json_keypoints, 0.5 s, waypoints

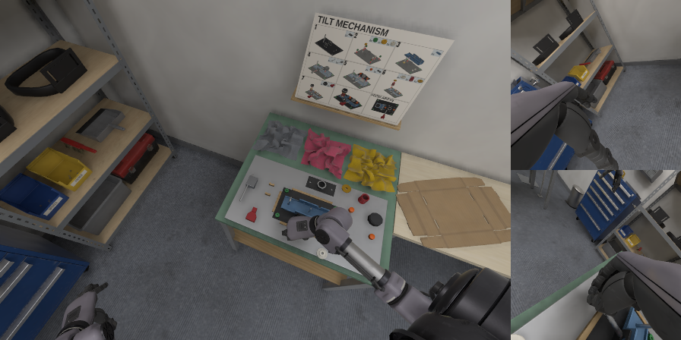R 286 -275 809, 5 -8 -100, 57 82 -4, 2, tips 17 39 123, 21 49 122, 5 63 126, -12 43 56, -28 40 50. L 454 341 889, 0 0 -100, -100 0 0, 96, tips 15 12 123, 26 -105 124, 5 -106 125, -16 -106 122, -40 -102 103. Base. Head -36 60. Camera 214 -38 1667, 40 -29 -87, -58 -81 0
{"right": {"points": [280.3, -265.3, 928.7, 280.1, -284.0, 809.6, 292.6, -265.8, 808.8], "thumb": [16.6, 39.1, 123.4], "index": [20.7, 49.5, 121.5], "middle": [5.0, 62.9, 126.0], "ring": [-11.8, 43.2, 55.6], "little": [-27.8, 40.3, 50.5]}, "left": {"points": [454.5, 340.4, 1008.6, 396.4, 340.6, 888.7, 512.4, 340.5, 888.6], "thumb": [15.0, 12.0, 123.1], "index": [25.9, -105.4, 124.4], "middle": [5.0, -106.2, 125.3], "ring": [-16.1, -106.3, 121.7], "little": [-39.7, -102.0, 103.2]}, "base": [0.0, 0.0, 0.000], "head": [-0.620, 1.049]}

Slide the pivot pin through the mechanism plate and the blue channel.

{"right": {"points": [277.1, -258.8, 928.8, 278.2, -277.6, 809.8, 289.5, -261.2, 809.0], "thumb": [14.6, 56.9, 116.3], "index": [20.7, 45.7, 120.4], "middle": [5.0, 40.9, 114.0], "ring": [-11.6, 43.3, 55.6], "little": [-27.4, 39.8, 51.0]}, "left": {"points": [455.7, 338.7, 1008.6, 397.7, 338.6, 888.6, 513.7, 338.7, 888.6]}, "base": [0.2, -0.3, 0.000], "head": [-0.618, 1.049]}
